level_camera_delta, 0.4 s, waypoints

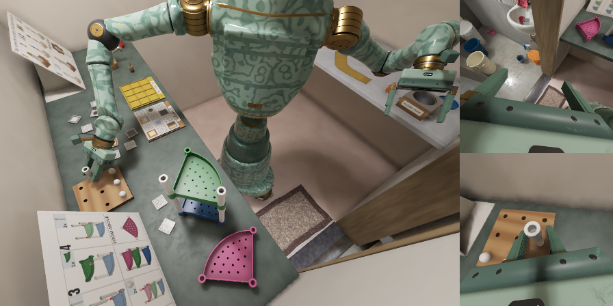R -496 691 359, -42 64 -65, -84 0 54, 40. L 534 415 422, -18 67 -72, -83 29 48, 110. Base. Camera 754, 2 83 56, 100 -3 0

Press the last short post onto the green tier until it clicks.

R494510490500500500500 L500500501500500500500
